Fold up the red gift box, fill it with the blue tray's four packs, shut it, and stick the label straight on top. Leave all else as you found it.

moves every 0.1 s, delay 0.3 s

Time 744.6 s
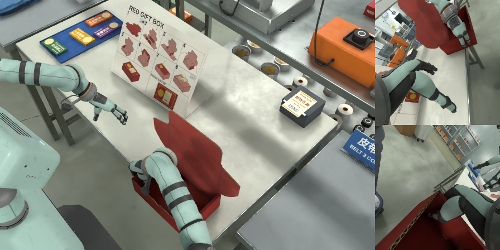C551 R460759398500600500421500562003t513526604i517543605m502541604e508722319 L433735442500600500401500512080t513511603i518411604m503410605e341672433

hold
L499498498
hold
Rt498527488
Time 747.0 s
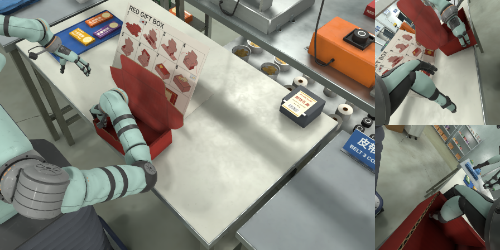C551 R419759458500600500421500562003t512526604i517542605m502542604e464722381 L391735501500600500401500512080t513511603i518411604m503410605e297671495

B508558500
B508553500
B507547500
B506541500
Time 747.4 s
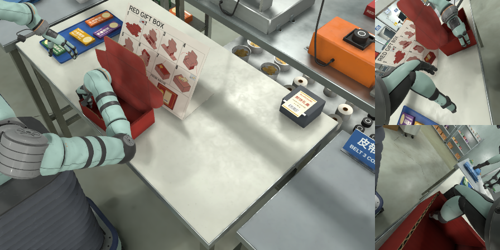C551 R400759484500600500421500562003t512526604i517542605m502542604e447722405 L372735528500600500401500512080t513511603i518411604m503410605e281671519

B505535500
B504528500
B503520500
Rt501527488 B501512500
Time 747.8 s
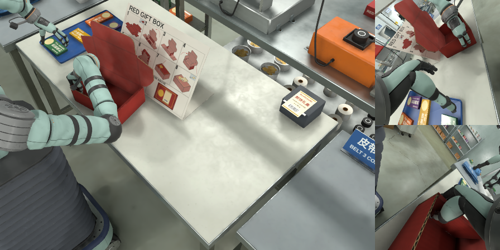C551 R387759502500600500421500562003t510526604i519541605m502543604e435722422 L360735546500600500401500512080t513511603i518411604m503410605e268671537

B500505500
hold
hold
hold
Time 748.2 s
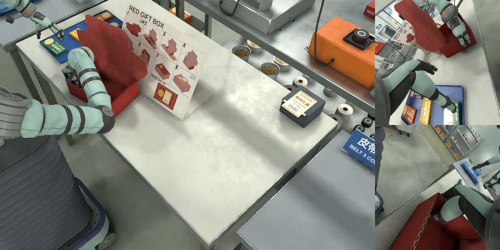C551 R382759510500600500421501562003t510526604i519541605m502543604e430722430 L354735553500600500401500512080t513511603i518411604m503410605e263671545

hold
hold
Rt502528488i497487493
hold
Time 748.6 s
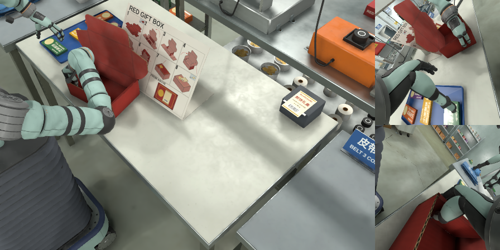C551 R382759510500600500421500562004t510526604i519541605m502543604e429722431 L355735553500600500401500512080t513511603i518411604m503410605e262671545

hold
R499498501500503500500
R498498503500506500500
R498499504500507500500
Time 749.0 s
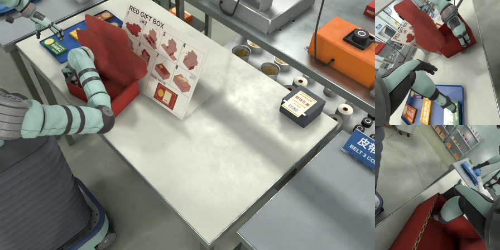C551 R382759510500600500421500562004t510526604i518541604m502543604e429722431 L354735553500600500401500512080t513511603i518411604m503410605e262671545

R499499503500507500500
R499498503500507500500t504528488i498488494
R498498503501507500500
R498498503501507500500
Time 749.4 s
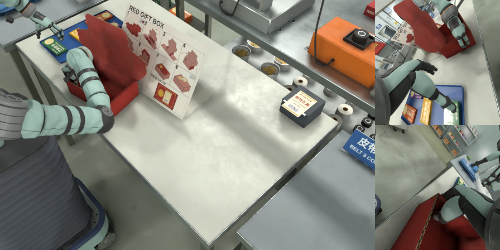C551 R381759511500600500425500566004t510526604i518541604m502543604e429722431 L354735553500600500401500512080t513511603i518411604m503410605e262671545

R498498503500507500500i497487493
hold
R500499500
Rt504528488i499488494
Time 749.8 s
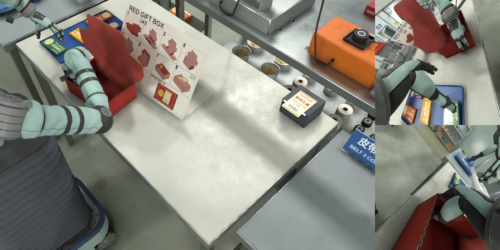C551 R381759513500600500433500575004t510526604i520540604m502543604e427723431 L354735553500600500401500512080t513511603i518411604m503410605e262671545

hold
Rt503522492i500491496m502490494
R501498498t501508498i501496498m501497498
R502498497t500499500i501500500m499500500
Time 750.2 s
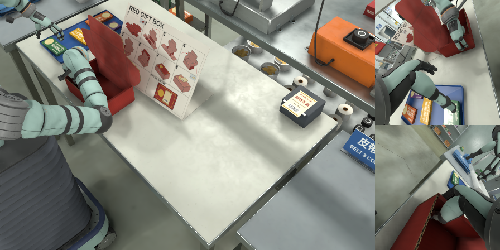C551 R380759514500600500436500577004t510526604i517541604m502543604e427723432 L354735553500600500401500512080t513511603i518411604m503410605e262671545

R502498497t499499500i500501500m497501500
R502499497t500499500i500502500m499502500
R501499497t500499500i500502500m499503500
R501495497t500496500i500508500m499508500
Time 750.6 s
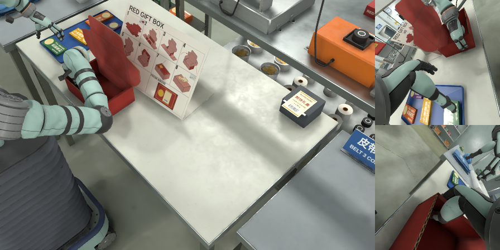C551 R381759514500600500436500577006t511524605i517542605m503544604e427723431 L354735553500600500401500512080t513511603i518411604m503410605e262671545

R501480497t501491499i500515500m500514500
R500465498t502488500i500519501m501514501
R500459499t502485500i500520501m501516501
R500461499t501484500i500519500m501518501
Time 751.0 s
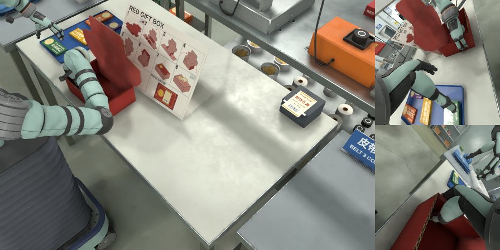C551 R381758513500600500436500577012t510522605i517546605m501548604e428723431 L354735553500600500401500512080t513511603i518411604m503410605e262671545

R500475499i500513500m501515500
Rt500495500
hold
R500499498
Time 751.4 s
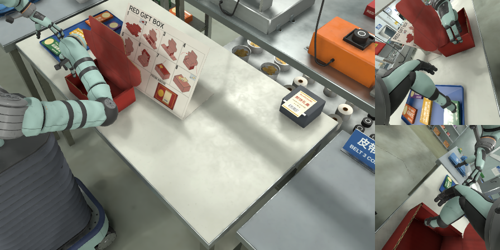C551 R382743513500600500436500577050t512506605i517570606m502568606e433715434 L354735553500600500401500512080t513511603i518411604m503410605e262671545

R502499498
R513499496499497498500
R523499494499494496500
R526501493499493495500e508496493
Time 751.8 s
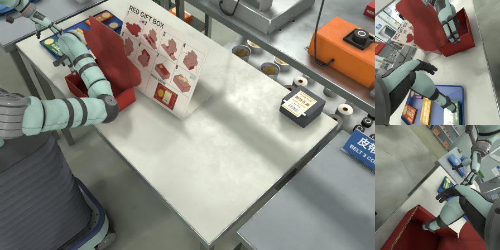C551 R382741513500600500436500577063t512501605i517576606m503577605e433714435 L354735553500600500401500512080t513511603i518411604m503410605e262671545

R524503493499494496500
R514506495499496498500
R504509498
R499511499
